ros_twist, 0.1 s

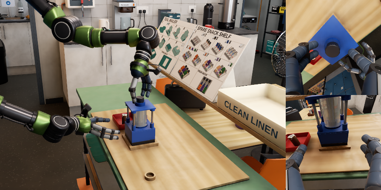R 426 -159 100, 96 1 -28, 0 -100 0, 119, tips 0 -69 146, 12 67 147, -12 68 147. L 549 -160 217, 0 0 -100, -77 -63 0, 64, tips 0 41 145, 12 -40 146, -12 -40 147. Base. Camera 166 -1206 644, 33 87 -35, 94 -35 1

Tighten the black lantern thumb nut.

right_twist: {linear: {x: 0.000, y: 0.000, z: 0.000}, angular: {x: 0.00, y: 0.00, z: 0.00}}
right_gripper: {position: 0.119}
right_thumb: {thumb_x: 0.000, thumb_y: 0.000, thumb_z: 0.000}
right_index: {index_x: 0.000, index_y: 0.000, index_z: 0.000}
right_middle: {middle_x: 0.000, middle_y: 0.000, middle_z: 0.000}
left_twist: {linear: {x: -0.044, y: 0.020, z: 0.110}, angular: {x: 0.00, y: 0.00, z: 1.06}}
left_gripper: {position: 0.064}
left_thumb: {thumb_x: 0.000, thumb_y: 0.000, thumb_z: 0.000}
left_index: {index_x: 0.000, index_y: 0.000, index_z: 0.000}
left_middle: {middle_x: 0.000, middle_y: 0.000, middle_z: 0.000}
cmd_vel: {linear: {x: 0.000, y: 0.000}, angular: {z: 0.00}}
